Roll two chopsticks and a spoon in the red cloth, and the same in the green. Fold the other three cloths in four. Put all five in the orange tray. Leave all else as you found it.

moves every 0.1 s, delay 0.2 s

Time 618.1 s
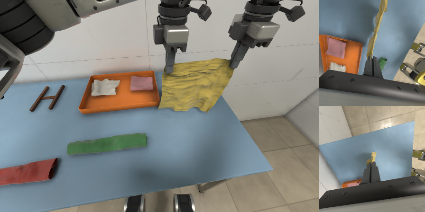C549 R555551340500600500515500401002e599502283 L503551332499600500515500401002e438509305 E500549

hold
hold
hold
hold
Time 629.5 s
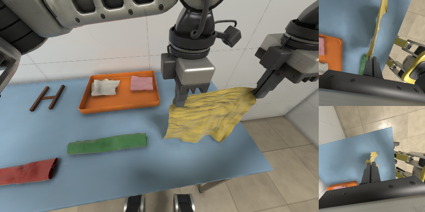C549 R560553307500600500515500401002e616506262 L507553300499600500515500401002e436509305 E500549

R501512513 L500512512
R501512519 L500512519499500500500
R501511522499500499500 L500510522498500500500
R501509525498500499500 L500509525498500500500
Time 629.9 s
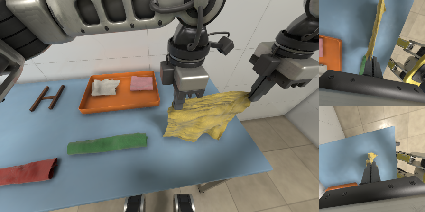C549 R560558310500600499515499401002e615508264 L507558303499600500515500401002e436512305 E500549

R501508527497500499500 L500509528497500500500
R501509528497500500500 L500509529497500500500
R500510528497500500500 L500509529497500499500
R500511527e485498519 L499511528
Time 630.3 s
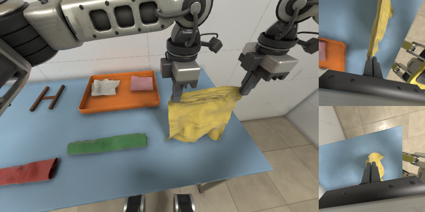C549 R560562321501600496515496401002e611507271 L507562313500600496515496401002e436515306 E500549

R499512526499500499500 L498513526
R499514525 L499515525
R499516525 L499516526
R499517524 L498517525
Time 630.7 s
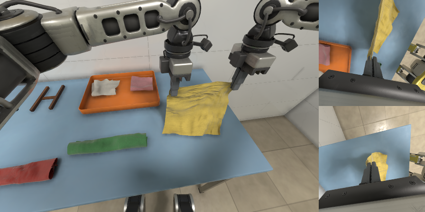C549 R560568332501600492515492401002e605507279 L507567325501600493515493401002e438519306 E500549

R499517523 L498518523
R499517521501500500500 L498517522
R499516520502500500500 L498516520
R499515518503500500500 L498515519502500501500
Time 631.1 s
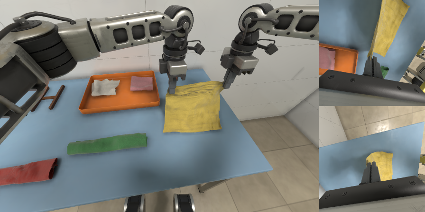C549 R559575343501600493515492401002e599511286 L507575335501600493515493401002e441522306 E500549

R499514517503500500500 L498515518503500501500
R499514515503501501500 L498514516504500501500
R499513514504501501500 L498513514504500501500
R500510511 L499510511503500501500
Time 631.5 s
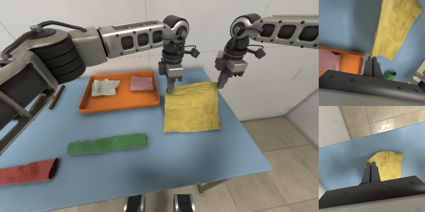C549 R559581350501600496515496401002e595514291 L506581343500600496515496401002e444525306 E500549

R500506507502500500500 L499507508502500500500
R500503503
hold
hold
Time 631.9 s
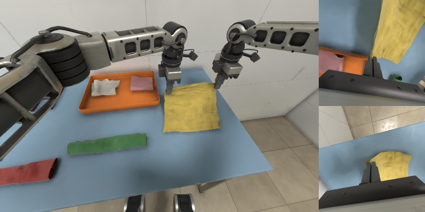C549 R558585354500600500514500401002e593517292 L506585346500600500515500401002e446527306 E500549

hold
R501500496503500500500 L499500497503501501500
R501500491506501500500 L499501493506501501500
R500501485508502501500 L499502489508502502500
R500502482510502501500 L499502485510502502500
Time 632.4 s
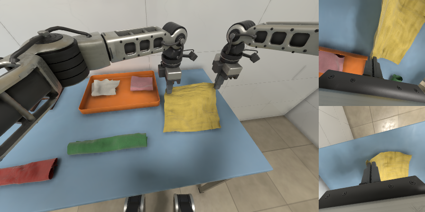C549 R558586353500600501514501401002e594517291 L506585346499600501514501401002e445527306 E500549

R500503479510502501500e523497478 L498502483510502501500
R499503478510502502500e521498478 L498503482509502501500
R499505478509502501500e519500479 L498505481509501501500
R499506478508502501500e516501481 L498506481509501501500
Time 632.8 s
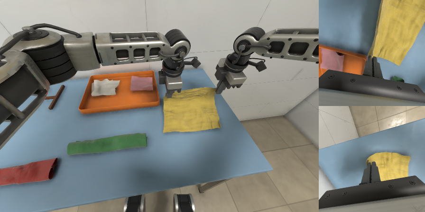C549 R558586346499599515512515402002e603516284 L505586340498599515511516402002e439526306 E500549

R499507478508501501500 L498507482508502501500
R499509479508501501500 L498509483507501501500
R499512481508501501500 L498511483507501501500
R499513482507501501500 L498513483507501501500
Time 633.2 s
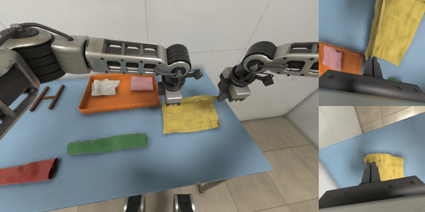C549 R557588337498596528509528404002e610516275 L504588332497596528509528405002e435525306 E500549

R499514483506501500500 L498514485507501501500
R500515485506501500500 L499515487506501501500
R500515487505501501500 L499515489505500501500
R499514489504501501500 L499514490504500501500
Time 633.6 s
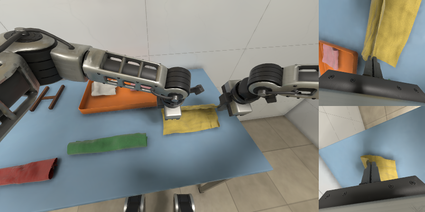C549 R557594329497592538508538408002e615520269 L504593325497592539507539408002e435527306 E500549

R500513491504501500500 L499513492504501501500
R500512494 L499512494
R500510496502500500500 L500510495502500500500
R500508497 L499509496
